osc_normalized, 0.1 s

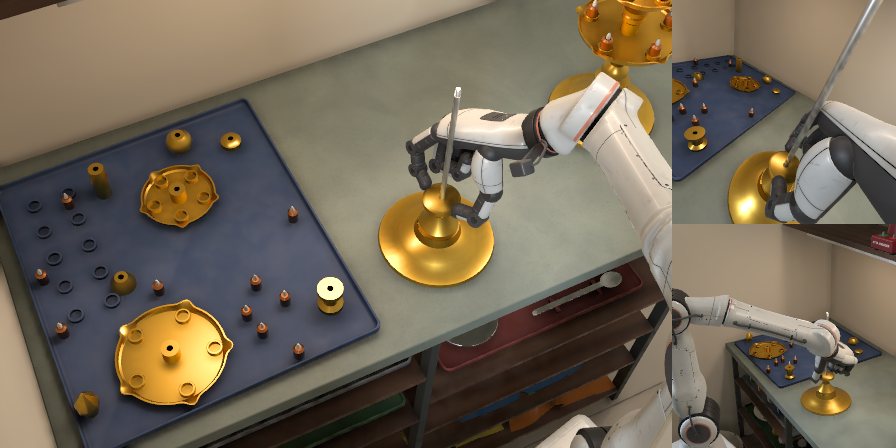R 502 -83 103, 1 33 -94, 99 9 5, 27, tips 24 34 156, 23 101 158, 9 64 89, -14 61 79, -31 60 72. Base. Camera -40 506 1182, 46 -34 -82, -60 -80 -1

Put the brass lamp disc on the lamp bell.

[-0.001, -0.001, -0.048, 0.000, 0.000, 0.000, 0.82, 0.000, 0.000, 0.000, 0.000, 0.000, 0.000, 0.000, 0.000, 0.000, 0.000, 0.000, 0.000, 0.000, 0.000, 0.000, 0.000, 0.000, 0.000]
